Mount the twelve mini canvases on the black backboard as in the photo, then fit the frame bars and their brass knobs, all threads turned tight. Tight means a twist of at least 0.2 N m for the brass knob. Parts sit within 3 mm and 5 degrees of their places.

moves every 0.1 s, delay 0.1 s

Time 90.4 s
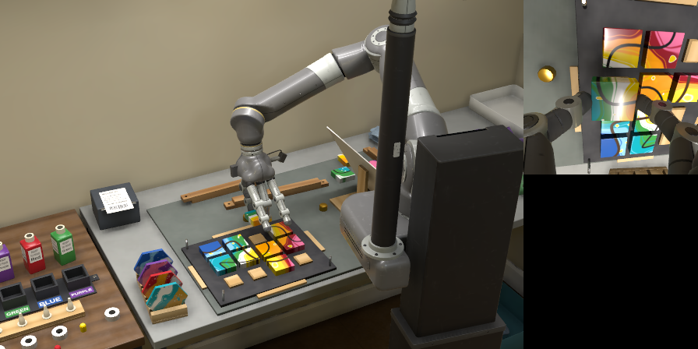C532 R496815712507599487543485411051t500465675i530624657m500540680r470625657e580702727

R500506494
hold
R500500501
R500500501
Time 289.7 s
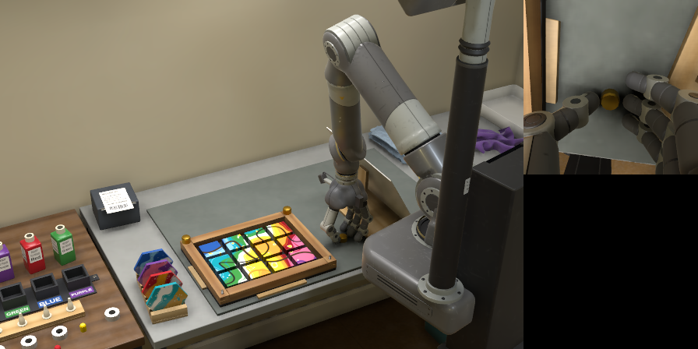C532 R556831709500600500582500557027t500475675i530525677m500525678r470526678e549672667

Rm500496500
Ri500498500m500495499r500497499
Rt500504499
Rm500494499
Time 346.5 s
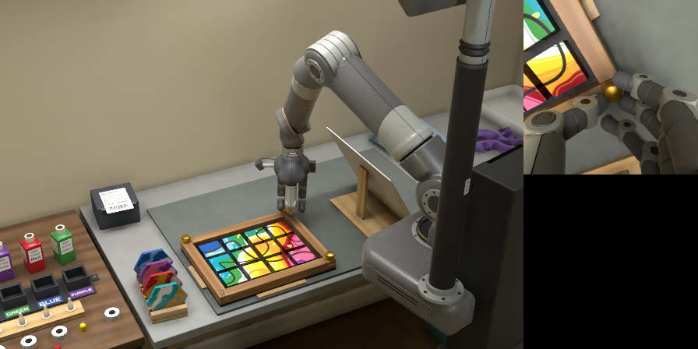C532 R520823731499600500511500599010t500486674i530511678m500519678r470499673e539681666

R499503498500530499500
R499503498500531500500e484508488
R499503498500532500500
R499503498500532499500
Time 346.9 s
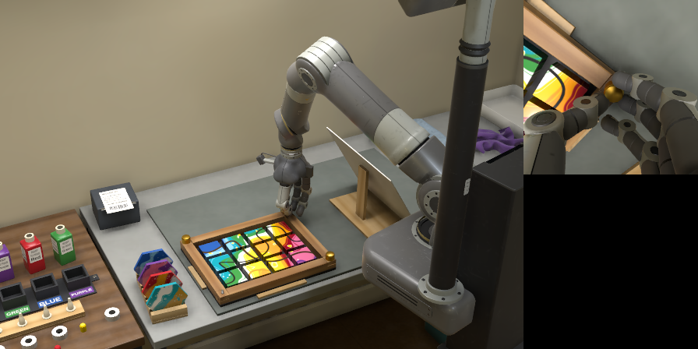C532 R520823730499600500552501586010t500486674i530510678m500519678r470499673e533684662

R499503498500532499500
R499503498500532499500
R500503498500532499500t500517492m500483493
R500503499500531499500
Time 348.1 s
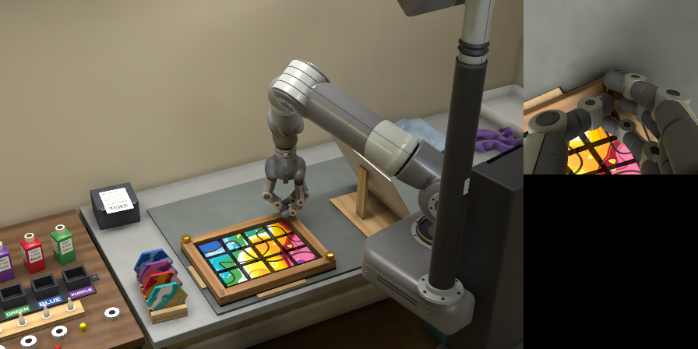C532 R516821729500600501600500499004t500494671i530501674m500521678r470499673e521691651

Rt500507497i500499499m500486496r500501501
R500500500500500500500t500506498i500499500
Rt500504499i500501501m500487497r500502502
Rt500500501i500502501m500489497r500503502
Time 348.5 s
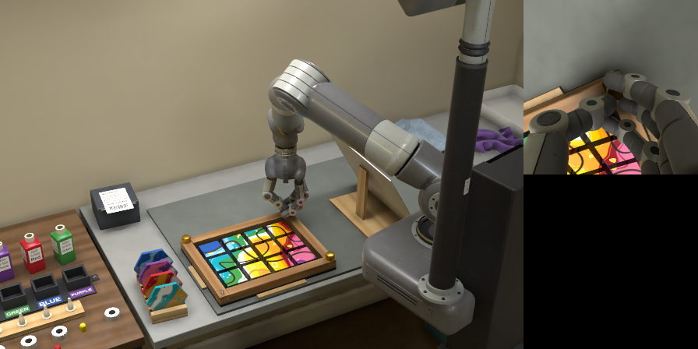C532 R516821729500600501600500498003t500495670i530501675m500521678r470499674e521691651

Rt500497502i500504501m500491498r500505502
Rt500493503i500506502m500493498r500506502
R500500500
hold
Rt500496502m500493498
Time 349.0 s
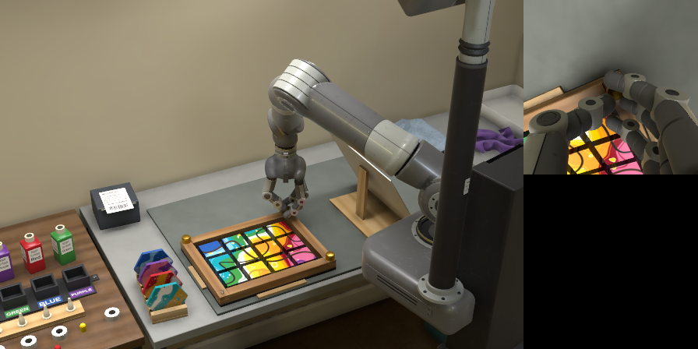C532 R516821729500600501600500498006t500492672i530501675m500521679r470505676e522691651

Rt500499501i500507503m500494499
R500500500i500505502m500496499
R501503500t500501500i500501501m500499500
R502504500500500500500t500500499i500501500m500501500r500501500
R502504500t500498499i500503500m500503500r500503500
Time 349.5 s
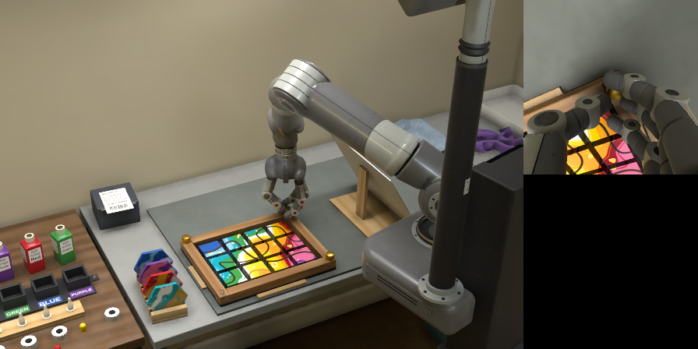C532 R516821729500600501600500498010t500489674i530500675m500522679r470506677e521691651

R501504500500499500500t500496500i500505501m500504500r500504500
R501504500500498500500t500494501i500511502m500505500r500508501
R502503500499496500500t500484502i500523503m500510499r500516501
R503502501499493500500t500481502i500526504m500508499r500515501
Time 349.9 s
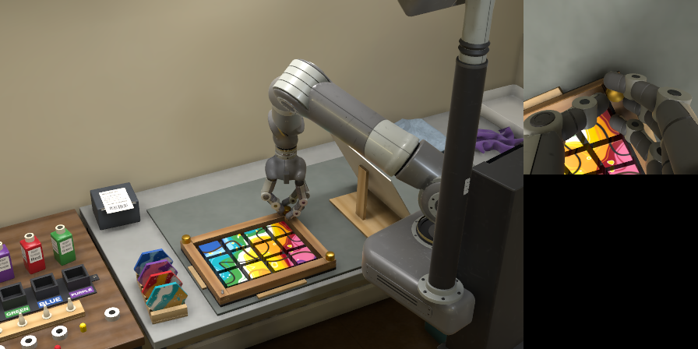C532 R516822730500600501600500501019t500485674i530501673m500527679r470512677e522691651

R504502502499489500500t500488502i500527505m500503499
R504500501500481500500t500496501i500518503m500497500
R504500500500473500500t500500501i500505502m500494500r500503501
R505500500499465500500i500498501
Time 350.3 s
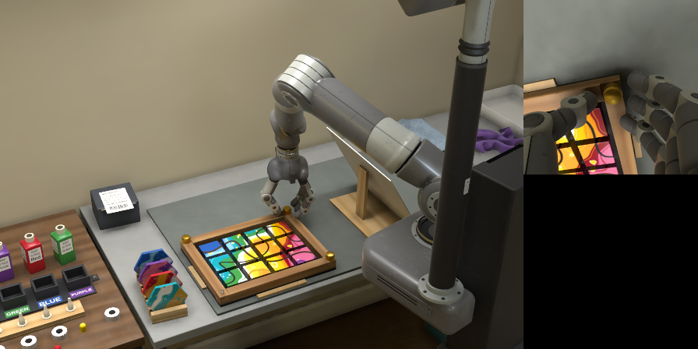C532 R518822730500600501597500525036t500471676i530530678m500530678r470524678e524690654

R505501501499462500500m500496500r500501500
R505501500500467500500m500498500
R504500498500475499500
R502500498500487499500
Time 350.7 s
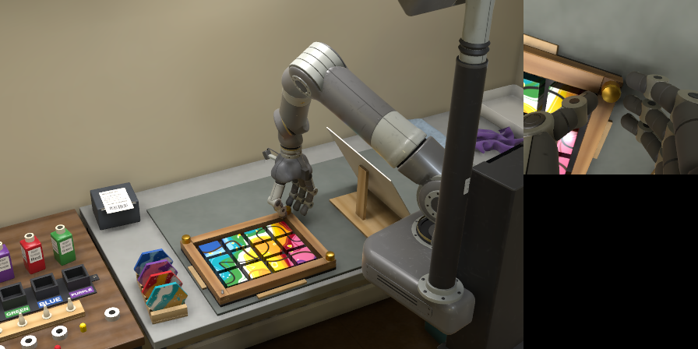C532 R520823730500600500571500570031t500472676i530526678m500526678r470526678e530685659

hold
hold
R500499501t500505500i500494500m500495500r500496500
R499499501500500501500
Rt500505500i500494500m500495500r500496500
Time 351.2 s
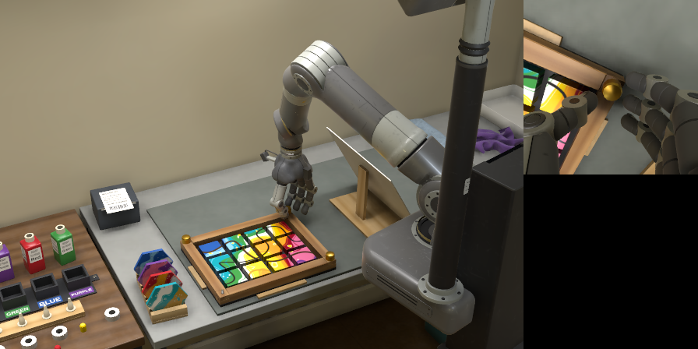C532 R520822730500600500566500575030t500472676i530525678m500525678r470525678e531684660

Rt500505500i500494500m500494500r500496500
Rt500505500i500494500m500495500r500496500
R500500500500501500500t500505500i500494500m500494500r500496500
Rt500505500i500494500m500499500r500496500
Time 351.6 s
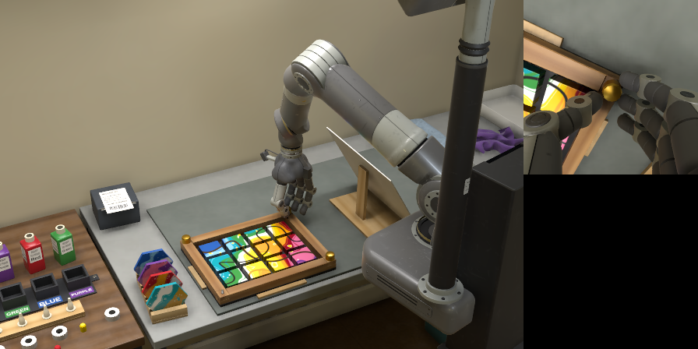C532 R520822730500600500566500575017t500478676i530518678m500519679r470520678e532684660

R500500499500501500500t500501500i500494500r500496500
Ri500494499r500496500
R500500500500502500500i500499499r500495500
R499501500500503500500r500495500
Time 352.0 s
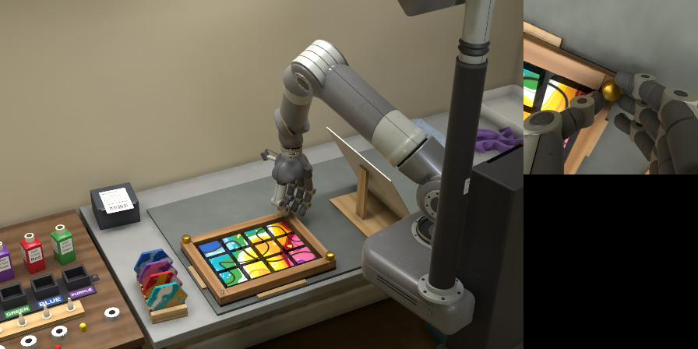C532 R520822730500600500567500574015t500480676i530513679m500519679r470515678e532684660

R499501499500503500500r500495500
R500501499500503500500r500495500
R500501500500503500500r500495500
R500501500500504500500t500510496i500495498m500493497r500497498
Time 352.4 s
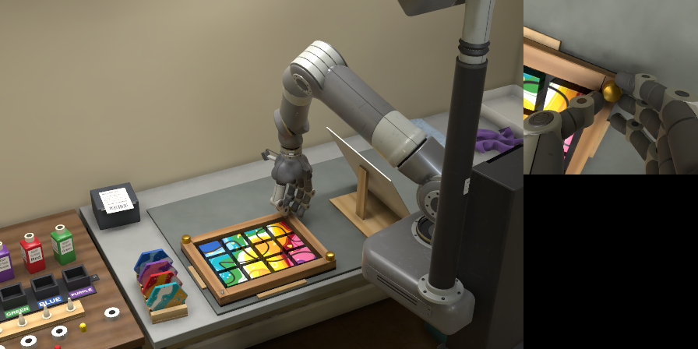C532 R519822730499600500571500571015t500480676i530514678m500519679r470510678e531684660

R500502499500504500500t500518492i500490496m500489496r500494496
R499502500500505500500t500525488i500486494m500485494r500491495
R499503500500506499500t500523489m500486495
R500503500500506499500t500521490i500485494r500496498
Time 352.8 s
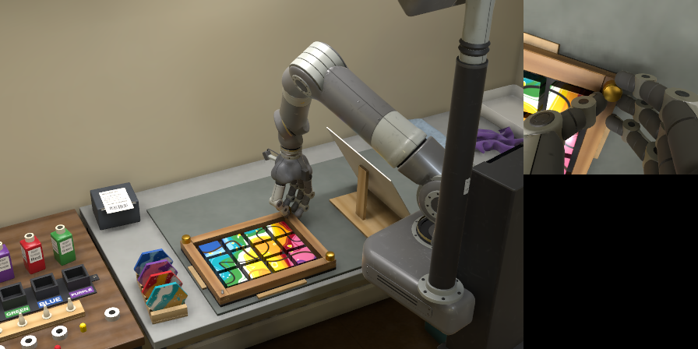C532 R519823730499600500575501566010t500484675i530513678m500518678r470503675e530685659

R501503500499506500500m500485494
R501503500499505500500t500519491i500487495m500484494
hold
hold
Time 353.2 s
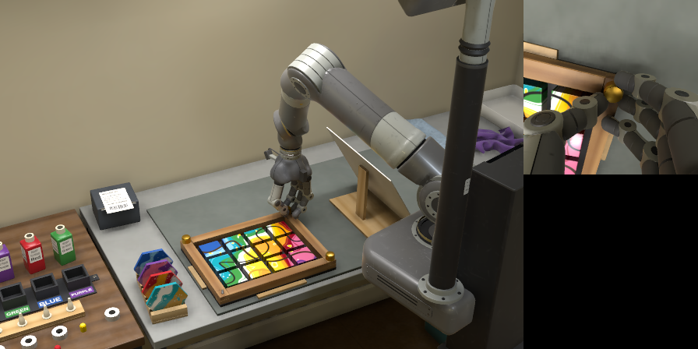C532 R519823729499600500580501560010t500485674i530513678m500518678r470499673e529685658

R501502500499502499500
R500502500499509499500
R500503499499518499500
R499503499499525499500
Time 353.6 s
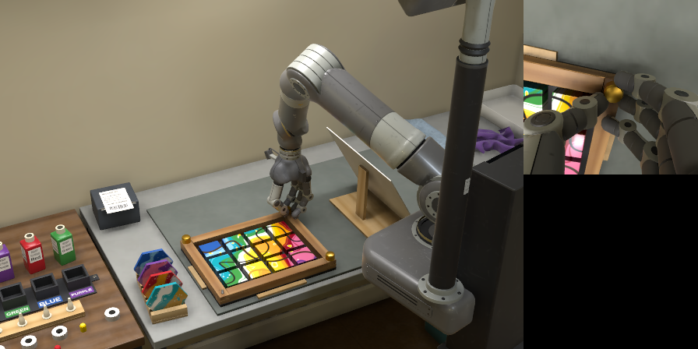C532 R519823729499600501583500556010t500485674i530512678m500519678r470499673e529686658

R499503499499529499500
R499502499499531499500t500518492i500488495m500480493
R499502499499531500500
R499503499499531500500i500492496m500476490
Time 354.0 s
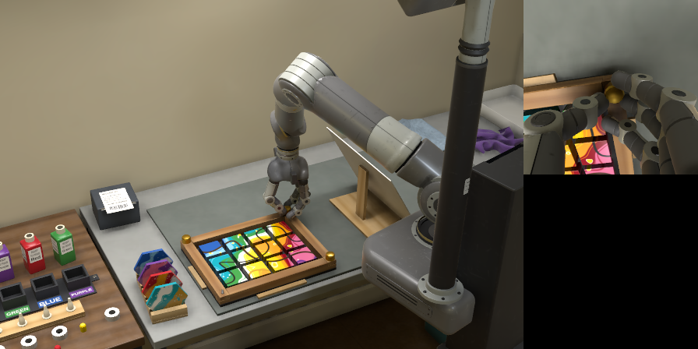C532 R517823729500600501598500519014t500486674i530508677m500523680r470499673e524689654

R499503499499532500500i500495497m500473489
R498504499499533500500i500499499m500472489
R500500500500500500500t500515494i500498499m500473490
R501500498500494500500
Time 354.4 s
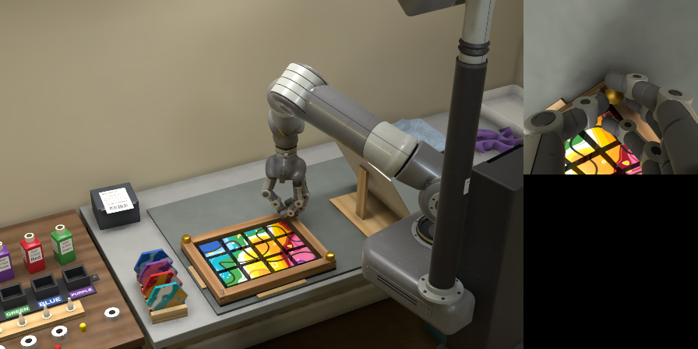C532 R516822731500600502597500475022t500486674i530502674m500531682r470499673e520694650

Rm500467487
Rm500467487
R501501499i500499500
hold
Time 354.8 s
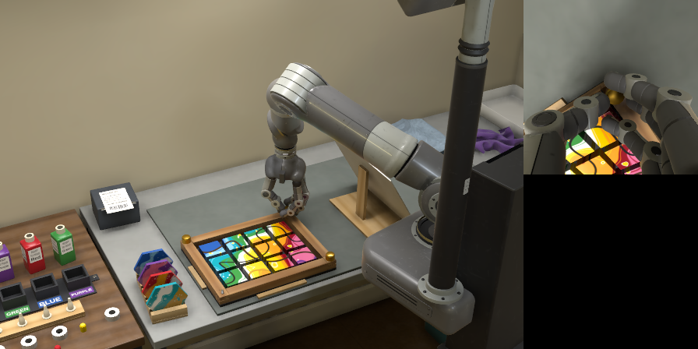C532 R516822731501600503598500482020t500487674i530501673m500530682r470499673e520693650

hold
hold
Rm500466487
Rt500514495
hold
Rt500513495
Rm500466486
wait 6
Rm500465486
Rt500512495
Rm500465485
hold
hold
hold
Rt500512496
hold
hold
Rm500465485
R500502499498502500500
Rt500512496
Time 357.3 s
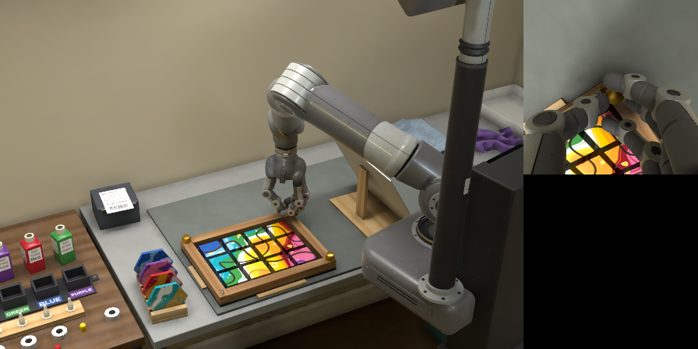C532 R516822730500600503598500482020t500486675i530500673m500529682r470499673e520692650

hold
hold
Rm500464485
Rt500511496
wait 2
R500500500500500500500
hold
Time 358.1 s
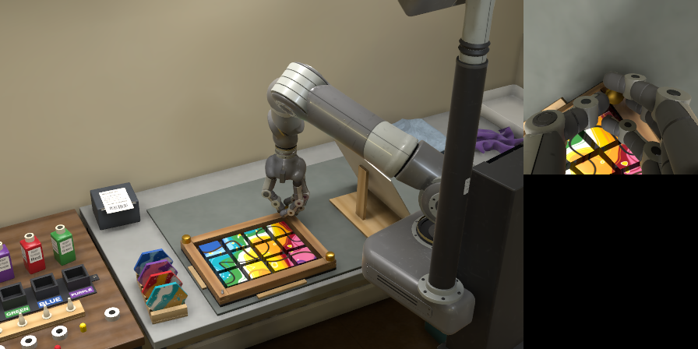C532 R516822730500600503598500482020t500486675i530500673m500529682r470499673e520693650

Rt500521489i500499499m500480493r500498500
Rt500519490i500499500m500487497r500499501
Rt500513493i500501501m500491499r500501501
Rt500505498i500502502m500488497r500503502
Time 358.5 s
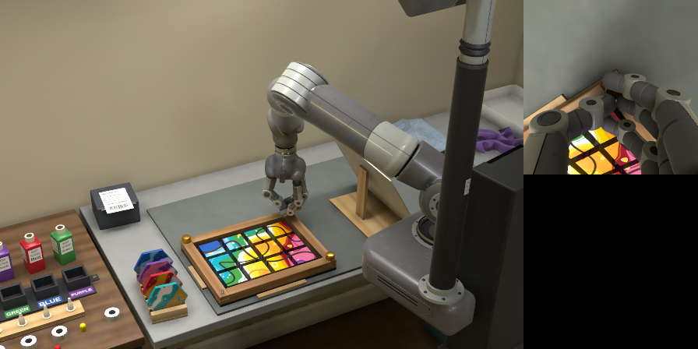C532 R516821729500600502598500482000t500494671i530500673m500518677r470498673e520692650

Rt500501500i500504502m500489497r500504502
Rt500501500i500502501m500494499r500502501
Rt500501500i500499499m500499500r500498499
Rt500499500i500499499m500502500r500499499
Rt500498500i500501499m500503500r500501499
Rt500496500i500503500m500504500r500503500
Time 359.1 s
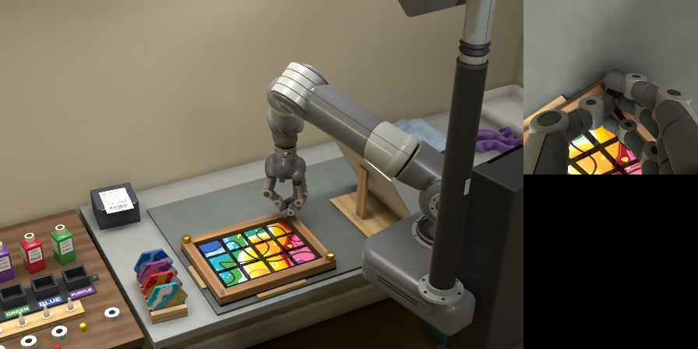C532 R516821729500600502598500482001t500494672i530502674m500518678r470500674e520692650

Rt500491501i500510501m500506500r500510501
Rt500479504i500519503m500513500r500518503
Rt500474505i500519503m500513500r500520503
Rt500474505i500515503m500507500r500516503
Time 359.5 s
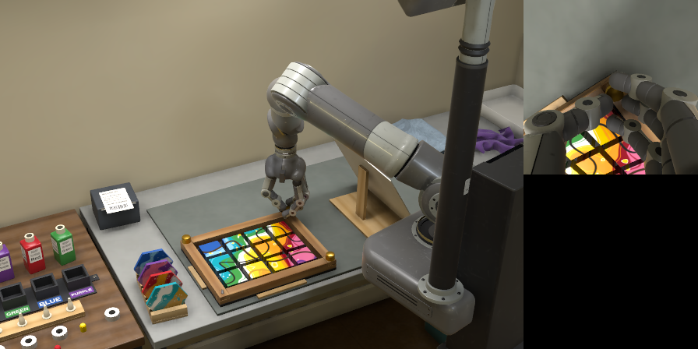C532 R516821730500600502598500482015t500487672i530510675m500526678r470509675e520692650

Rt500490502m500498500
Rt500500501i500504501m500493500r500505501
Rt500505500m500493500
hold
